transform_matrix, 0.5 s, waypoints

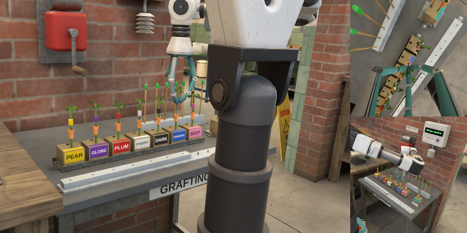R 487 -148 161, -1 0 -100, -99 -12 1, 6, tips 0 -10 198, 9 6 199, -7 4 199. Camera -446 414 401, 83 -49 -27, -50 -86 5
matrix: 0.117 -0.993 -0.006 0.487 -0.993 -0.117 0.000 -0.148 -0.001 0.006 -1.000 0.161; gripper: 0.006; thumb: 0.000 -0.010 0.198; index: 0.009 0.006 0.199; middle: -0.007 0.004 0.199

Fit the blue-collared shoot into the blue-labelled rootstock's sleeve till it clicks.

matrix: 0.116 -0.993 0.002 0.487 -0.993 -0.116 0.000 -0.147 0.001 -0.002 -1.000 0.151; gripper: 0.003; thumb: 0.000 0.004 0.193; index: -0.012 -0.006 0.189; middle: 0.014 -0.008 0.189
